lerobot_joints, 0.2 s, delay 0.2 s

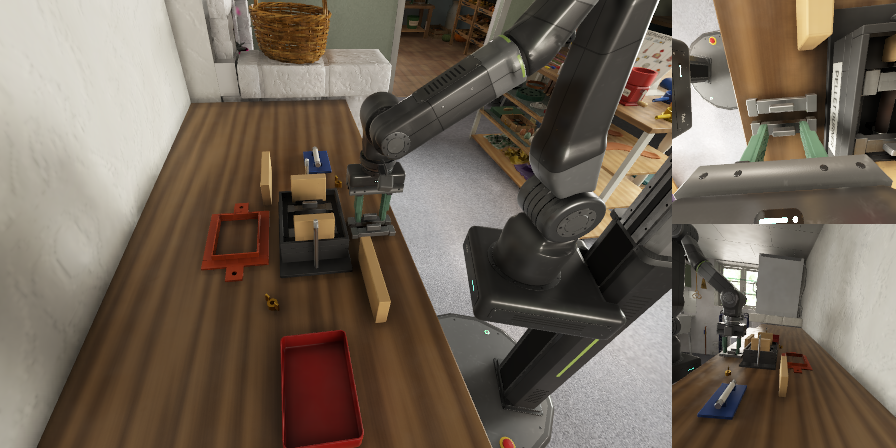R joints -16 22 104 0 53 87, 441 40 26, 0 0 -100, 95 31 0, 44. Torso joints 462. Base. Camera 435 614 502, 11 -74 -67, -98 -17 3
{"j1.pos": -15.7, "j2.pos": 22.4, "j3.pos": 104.1, "j4.pos": 0.2, "j5.pos": 53.5, "j6.pos": 87.4, "grip.pos": 40, "t1.pos": 462.4, "forward.pos": 0.0, "left.pos": 0.0, "turn_left.pos": 0.0}

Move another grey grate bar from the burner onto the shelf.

{"j1.pos": -15.7, "j2.pos": 21.5, "j3.pos": 103.3, "j4.pos": 0.2, "j5.pos": 55.1, "j6.pos": 87.4, "grip.pos": 40, "t1.pos": 462.4, "forward.pos": 0.0, "left.pos": 0.0, "turn_left.pos": 0.0}
